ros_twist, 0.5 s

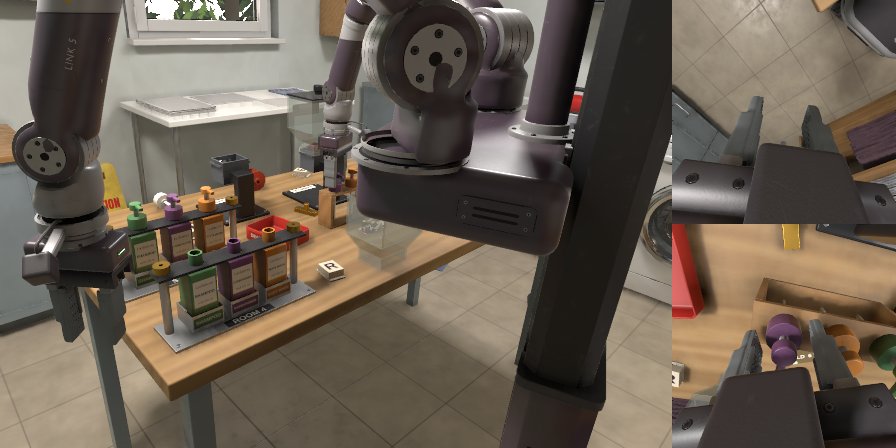R 440 -371 125, 0 0 -100, 4 -100 0, 49. L 364 398 165, 1 0 -100, -91 -41 -1, 41. Base. Camera -103 690 521, 41 -82 -40, -88 -46 3

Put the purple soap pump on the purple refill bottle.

right_twist: {linear: {x: 0.000, y: 0.000, z: -0.018}, angular: {x: 0.00, y: 0.00, z: 0.00}}
right_gripper: {position: 0.049}
left_twist: {linear: {x: 0.000, y: 0.000, z: 0.000}, angular: {x: 0.00, y: 0.00, z: 0.00}}
left_gripper: {position: 0.041}
cmd_vel: {linear: {x: 0.000, y: 0.000}, angular: {z: 0.000}}
